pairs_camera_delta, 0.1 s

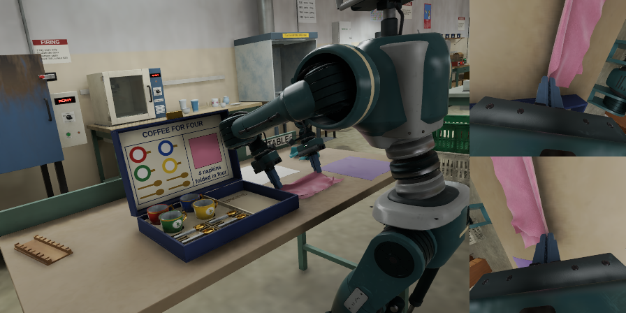R 335 55 1380, 25 95 -19, -53 30 79, 2. L 158 106 1241, 46 89 -3, 54 -31 -78, 2. Base. Camera 449, -10 -97 -24

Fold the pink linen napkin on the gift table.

R: position x=+0 y=+0 z=+2 rotation rx=+0.0 ry=+0.1 rz=-0.4 grip=-2 | L: position x=-3 y=+1 z=+1 rotation rx=-0.4 ry=+0.1 rz=-0.2 grip=-2 | base forward=+0 left=+0 turn_left=+0.0
